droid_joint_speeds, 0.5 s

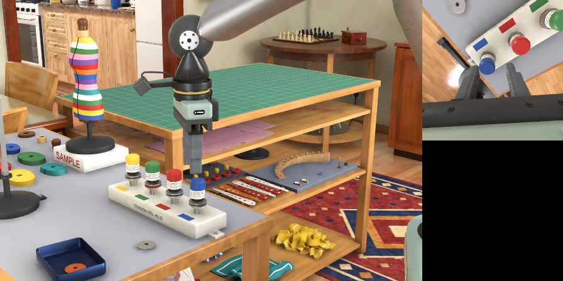R joints -20 20 -6 98 2 62 163, 524 132 125, 0 0 -100, 51 -86 0, 40. Torso joints 393. Base. Camera 207 1084 465, 27 -92 -29, -96 -28 0

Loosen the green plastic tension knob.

[0.18, 0.39, -0.14, -0.59, 0.12, 0.21, 0.15, 0.64, 0.000, 0.000, 0.000, 0.000]
